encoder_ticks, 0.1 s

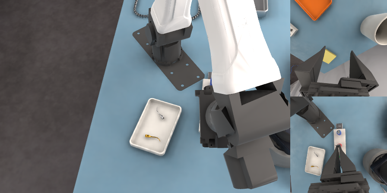R joints 76 16 114 80 81 16, 63 -131 910, -26 -43 -86, -85 53 -1, 4. L joints 1 26 75 80 91 1, 397 296 959, -3 2 -100, 0 100 2, 75. Camera 334 140 1470, -24 -50 -83, -85 52 -7
2914,2229,3340,2955,2974,2230,4,2060,2347,2903,2962,3085,2062,75

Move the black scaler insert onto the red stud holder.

2869,2218,3359,2946,2946,2281,0,2060,2347,2903,2962,3085,2062,75
